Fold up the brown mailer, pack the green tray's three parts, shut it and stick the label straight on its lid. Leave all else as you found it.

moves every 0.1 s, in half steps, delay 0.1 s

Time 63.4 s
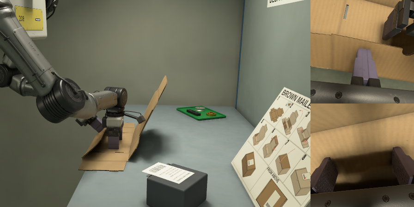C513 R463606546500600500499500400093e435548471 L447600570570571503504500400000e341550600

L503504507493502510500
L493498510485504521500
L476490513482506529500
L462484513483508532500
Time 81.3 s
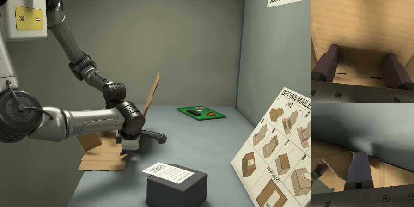C513 R480599511500582558500558418000e418549430 L459607569500600500400500500074e413544635

R465478551478500497500e509510533
R473486559477502494500
R487494564479504492500
R499500565479504492500
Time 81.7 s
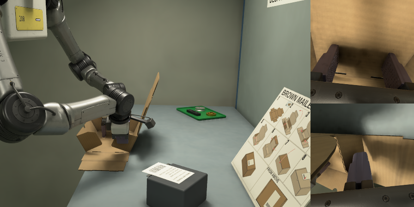C513 R472594521503590544500544410000e420551436 L459607569500600500400500500074e413544635

R513512562486504492500
R523518558494502491500
R518516534
R507504507
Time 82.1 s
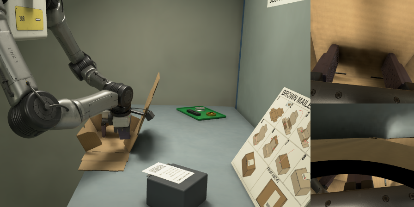C513 R474596534509594534500534406000e425552449 L459607569500600500400500500074e413544635

R487492476500500503500e489504485
R477484457501498506500
R476486444506498509500
R488492440511496508500
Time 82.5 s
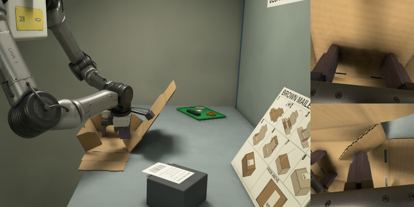C513 R473595532508593535500535406000e424553447 L459607569500600500400500500074e413544635

R501500440517496507500
R507504444520496507500
R505504465
R500502486
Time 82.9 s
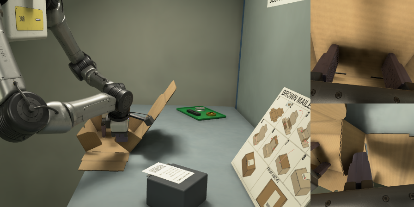C513 R472594520502589545501545411000e420551435 L459607569500600500400500500074e413544635

R498500499
hold
hold
hold
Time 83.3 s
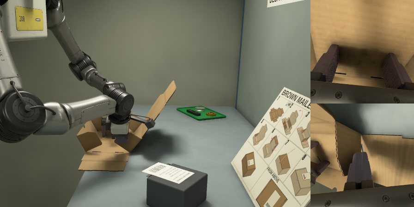C513 R472594518502589546501546411000e420550433 L459607569500600500400500500074e413544635

R500502497
hold
hold
hold
R467494467508510499500e452506464 L500480500500500500519
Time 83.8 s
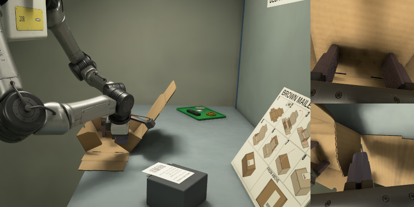C513 R472594518502589546501546411000e420550434 L459607569500600500400500500074e413544635

R437488437517520497500e408504426 L500434500e504488515
R416486417519526497500 L500398497
R423484422519526497500 L499392502
R426490424519526497500 L506402526
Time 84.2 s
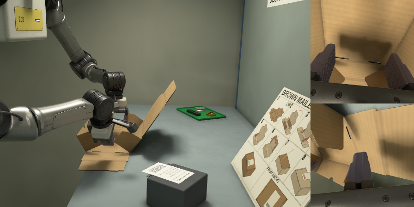C513 R460592506510583554490555417000e405550422 L459592569500600500400500500089e415542638

R426502424519526497500 L505426549
R425524426519526497500 L501476569
R431542428521526495500 L502516574
R435554428521524495500 L501534552
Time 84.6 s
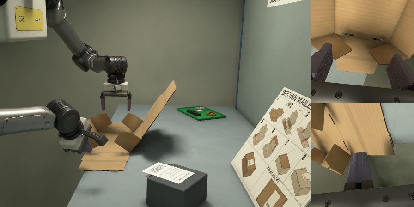C513 R445593491523575562477566429000e383542405 L460581580500600500400500500093e415534646

R441560434518524495500 L501530520500500500480
R461576461515522496500 L496522499
R486586500512518496500 L491518499500500500467
R516574547 L492520501
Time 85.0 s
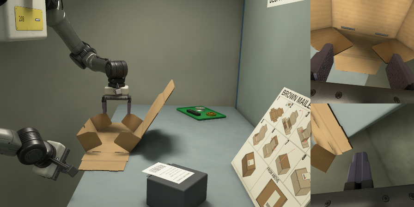C513 R435607481536566566469575442000e370535398 L460586584501600500400501500085e412532650

R531548571 L497516500502500501467
R525522554500500500500 L498514499
L498512499499500502475
R500500497 L498512496499500502500
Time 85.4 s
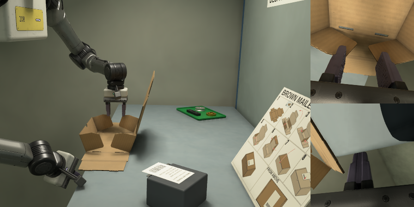C513 R439616492538564567468577444000e372545410 L459588585501600501400501500048e411533650

L500512497500500500481
R502500501 L500512500
L499510502500500500488
L500512500
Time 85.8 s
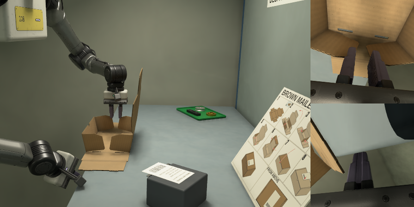C513 R439616491538564566468577444000e372545410 L459590584501600500400501500020e411533649

L500512497499500502497
L500514497
L498516499500500500500
L500522500
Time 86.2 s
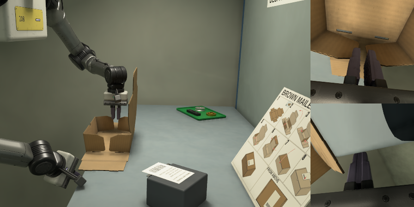C513 R439616492538564567468577444000e372545410 L459592584500600500400500500010e410533649

L500526497
hold
hold
hold
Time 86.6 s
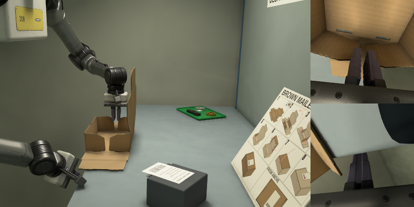C513 R439616492538564567468577444000e372545410 L459593585501600501400501500009e410534649

hold
hold
R499498494
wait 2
R499500494
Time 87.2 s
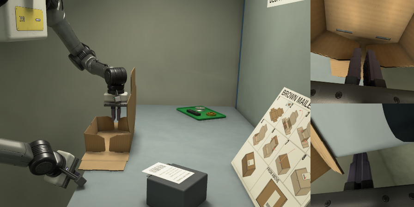C513 R439616492538564567468577444000e372545410 L459593585501600501400501500009e410534649

hold
R499498494
R499492494
R499480494
R500454493
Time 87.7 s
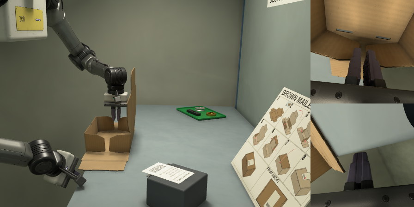C513 R439615491538564567468577444000e372545410 L459593585501600501400501500009e410534649

R503434492500498500500
R519440494500494500500e505488486
R540456499500488500500
R560468501500484500500
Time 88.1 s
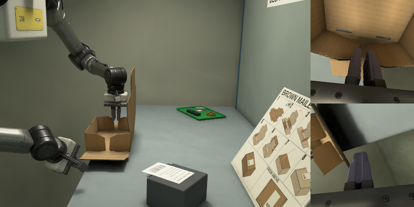C513 R442604491536564567470577443000e370543407 L459593585501600501400501500009e410534649

R569472502500480500500
R570470505500478500500 L499516492
R561464511500476500500
R538456522500472500500
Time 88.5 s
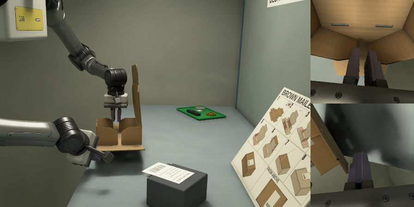C513 R455597492526564572478577440000e386541405 L459594584500600500400501500012e410534648

R514450529499466502510
R500454532497464500508
R498462530497466500517
R499472529497472500500
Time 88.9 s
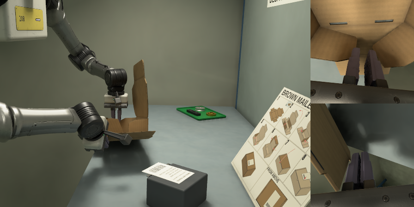C513 R459588497509565575493576435006e399539404 L459594585501600500400501500012e410534648

R497480529497480500522
R497486529497488500500
R495490531497494500527
R497492532
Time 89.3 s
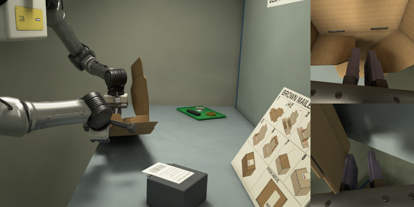C513 R459583502500567574501574433025e406539407 L459594584501600500400501500012e410534648

R496496534499500502521
R495500535497500500500
R496502537497500500515
R495504538497500500500
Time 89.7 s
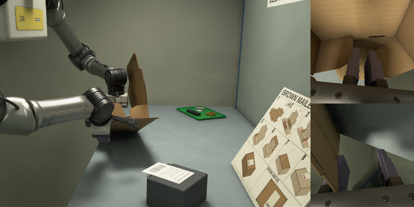C513 R459582507500568573501573432054e408541409 L460594585501600501400501499012e410534649

R494506544496498502500
R498502552494500501500
R503500563494500501500
R498508562e513528555
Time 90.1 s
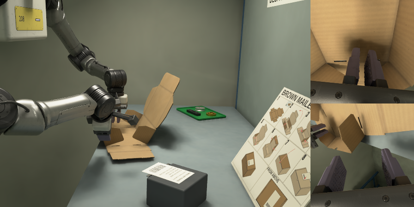C513 R459582517500570572500572430061e411544416 L459595584500600500400500500012e410534648

R497518549
R498528535
R499530529496500499500
R500524522484500499500
